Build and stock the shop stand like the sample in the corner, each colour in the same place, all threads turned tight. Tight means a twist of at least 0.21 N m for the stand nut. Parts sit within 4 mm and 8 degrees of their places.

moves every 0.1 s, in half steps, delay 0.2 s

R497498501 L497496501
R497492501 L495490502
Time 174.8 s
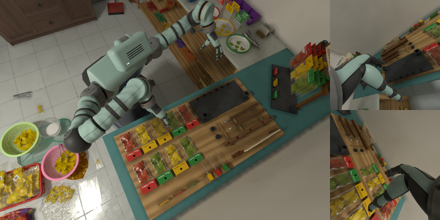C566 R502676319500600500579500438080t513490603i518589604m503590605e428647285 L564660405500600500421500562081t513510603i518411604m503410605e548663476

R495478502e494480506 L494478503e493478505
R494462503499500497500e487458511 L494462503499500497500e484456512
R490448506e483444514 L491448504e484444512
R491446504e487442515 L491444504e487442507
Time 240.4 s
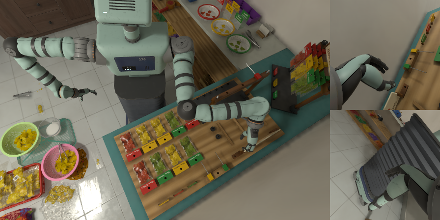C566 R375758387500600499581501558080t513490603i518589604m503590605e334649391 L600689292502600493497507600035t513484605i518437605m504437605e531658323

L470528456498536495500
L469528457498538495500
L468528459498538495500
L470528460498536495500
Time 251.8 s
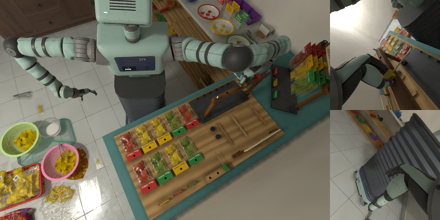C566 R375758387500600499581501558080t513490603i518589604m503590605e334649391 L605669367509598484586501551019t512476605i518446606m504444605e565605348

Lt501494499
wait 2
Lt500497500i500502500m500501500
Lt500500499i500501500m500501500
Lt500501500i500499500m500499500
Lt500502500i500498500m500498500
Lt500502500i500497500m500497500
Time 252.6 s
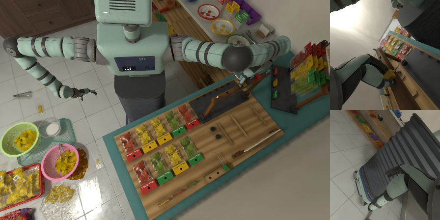C566 R375758387500600499581501558080t513490603i518589604m503590605e334649391 L605669367509598484586501551021t512478605i518445606m504444605e565605348

L501494503t500503500i500497500m500496500
L501474503t500507500i500491499m500493500
L497454496501498498500t501505500i500493499m500496500
L486458467503496490500i500495500m500497500
L475474433506494485500i500499500
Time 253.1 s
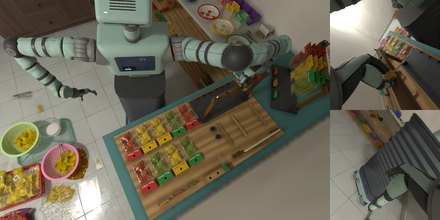C566 R375758387500600499581501558080t513490603i518589604m503590605e334649391 L605665367509598484586500551031t512482605i518439605m504438605e563601349

L471494413508494482500
L469508405509494480500
L473516405506494481500
L477520407503494483500
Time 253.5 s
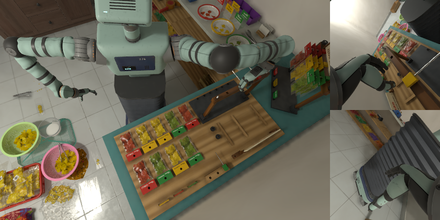C566 R375758387500600499581501558080t513490603i518589604m503590605e334649391 L601661352522597490583487555035t513484605i518437605m504437605e545604338

L479528410502496485500
L481534411501498487500
L484540411499498490500
L488544411498500492500
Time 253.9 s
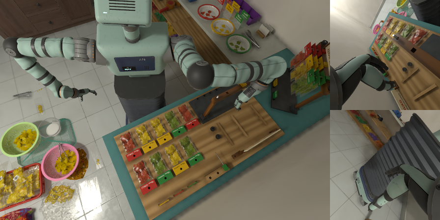C566 R375758387500600499581501558080t513490603i518589604m503590605e334649391 L596667331535594495578474557035t513484605i518437605m504437605e529613330

L493546414494500494500
L494550416493502496500
L497554420492504498500
L498556421491504500500
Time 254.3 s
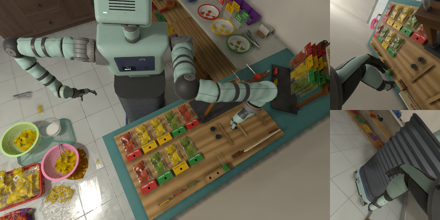C566 R375759387500600499581501558080t513490603i518589604m503590605e334649391 L593677310540592494576471558035t513484605i518437605m504437605e524624326

L502560423487504502500
L504562424485506506500
L506566428485508510500
L508568433484510512500e553540495
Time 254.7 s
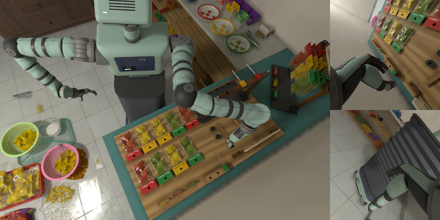C566 R375759387500600499581501558080t513490603i518589604m503590605e334649391 L592691292539591487578475557035t513484605i518437605m504437605e527634324

L507572438482510515500
L508570445482512520500
L506556460484510516500
L505536475486506513500
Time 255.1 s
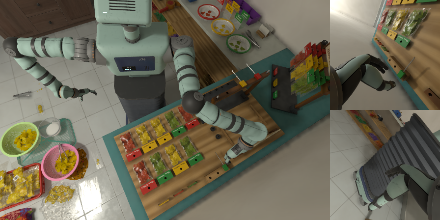C566 R375758387500600499581501558080t513490603i518589604m503590605e334649391 L592707277528593475584489553035t513484605i518437605m504437605e540644323

L504516489
L503502499496502503500
hold
hold
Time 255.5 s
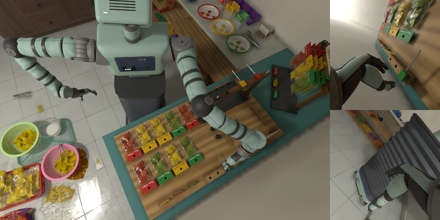C566 R375758387500600499581501558080t513490603i518589604m503590605e334649391 L592714271519593467587500549035t513484605i518437605m504437605e545648324

L501518503
L501538503e502542501
L501546503500502500500e501552503
L501544503t500496500i500503500m500503500e504546505
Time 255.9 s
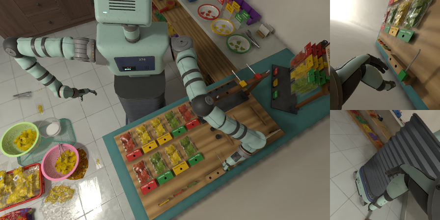C566 R375758387500600499581501558080t513490603i518589604m503590605e334649391 L592717272519593467587500549035t513484605i518437605m504437605e545652325

L499536502t500495500i500505500m500505500e504532505
L499526502t500494500m500505500
L501512503t500495500i500505500m500505500
Lt500495500i500505500m500505500
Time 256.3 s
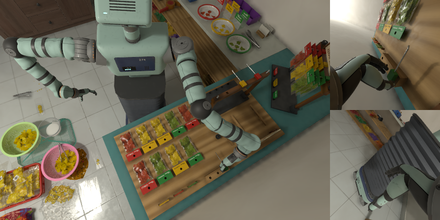C566 R375758387500600499581501558080t513490603i518589604m503590605e334649391 L592727271518593467587500548027t513480605i518441605m504441605e546660325

Lt500495500m500505500
Lt500495500i500505500m500505500
Lt500498500i500501500m500501500
Lt500494498i500503499m500501499
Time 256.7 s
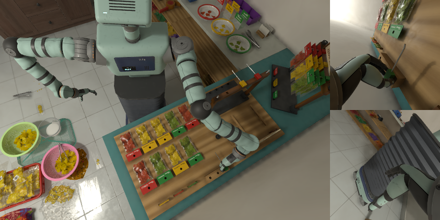C566 R375758387500600499581501558080t513490603i518589604m503590605e334649391 L592727271518593467587500549020t513476605i518444605m504445606e546660325

Lt500492497i500504498m500502498
hold
L501496503t500492498i500506499m500504499
L501480503
L501458503t500493499
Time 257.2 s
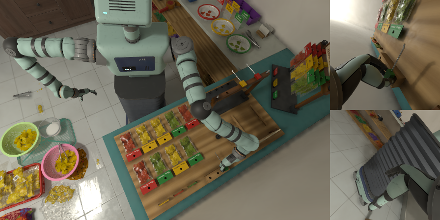C566 R375758387500600499581501558080t513490603i518589604m503590605e334649391 L592727272518593467587500549018t513475604i518445605m503445605e546660325

L500432504501498498500t500494499i499504499
L495414509501496494500m500503499
L486410524503490486500t500492498
L479412541507486479500i500504499
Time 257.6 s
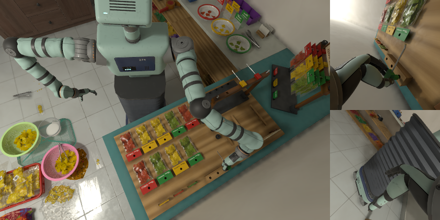C566 R375758387500600499581501558080t513490603i518589604m503590605e334649391 L592712273523592468586496551018t513476605i518445605m503445605e542651324

L477414554510486478500t501491498
L480418560510486483500i500505499e424450505
L485420563508488486500e440450510
L490422568509492489500
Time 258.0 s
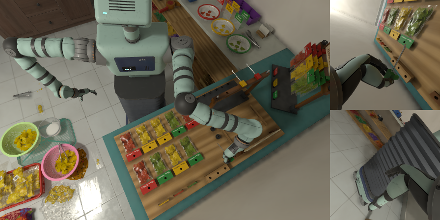C566 R375759387500600499581501558080t513490603i518589604m503590605e334649391 L587693285539589477578481559018t513476605i518445605m503445605e523639323

L495426570509494491500
L496428573510496494500
L498430577508498498500
L499434580
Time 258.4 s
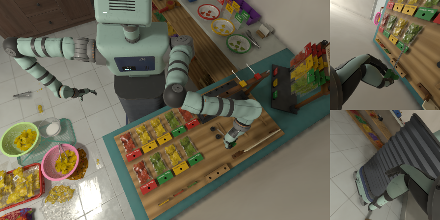C566 R375758387500600499581501558080t513490603i518589604m503590605e334649391 L586679298545587483575473561018t513476605i518445606m503445605e514629326

L501438583503500502500
L504442587504502505500
L503450593502506508500
L503456598499508511500
